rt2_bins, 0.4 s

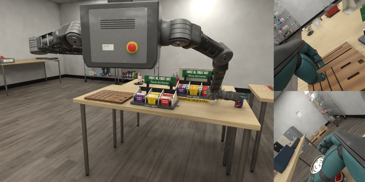R 553 -701 93, 75 -63 -21, -64 -76 0, 71, tips 15 4 125, 24 90 126, 6 90 125, -10 40 66. L 519 300 222, 10 -3 -99, -97 20 -10, 16, tips 15 -31 125, 24 -62 126, 6 -62 126, -10 -40 66. Base. Camera -834 -244 431, 95 21 -24, 21 -98 0

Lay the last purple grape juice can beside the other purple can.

0 129 128 96 128 128 126 66 128 128 128 128 128 128 128 128 128 128 128 128 128 128 128 128 128 128 213 128 128 128 128 128 128 128 128 128 128 128 128 128 128 128
